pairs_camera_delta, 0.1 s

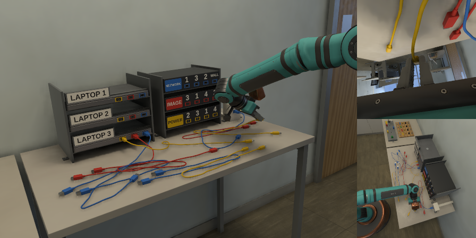R 351 -6 1330, 72 48 50, -44 -25 87, 12. Camera 471, -5 -95 -30

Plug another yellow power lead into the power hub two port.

position x=-41 y=-20 z=-13 rotation rx=-0.8 ry=-16.4 rz=-5.1 grip=-12
